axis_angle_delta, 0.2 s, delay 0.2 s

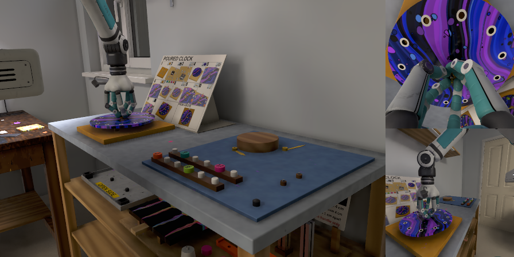R 530 391 63, -1 1 -100, 96 -28 -1, 16, tips 0 -10 141, 11 -13 145, 17 -3 141, 7 20 142, -13 10 142. Base. Camera 19 -708 295, 59 77 -24, 79 -62 -4

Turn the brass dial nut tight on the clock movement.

position: 0.2 0.0 -1.5; rotation: -0.11 -0.34 -0.93 1.4; gripper: 0.1; thumb: 0.0 0.4 0.0; index: -1.1 1.2 -0.7; middle: -1.7 0.3 -0.4; ring: -0.9 -1.7 -0.3; little: 1.3 -1.0 -0.4
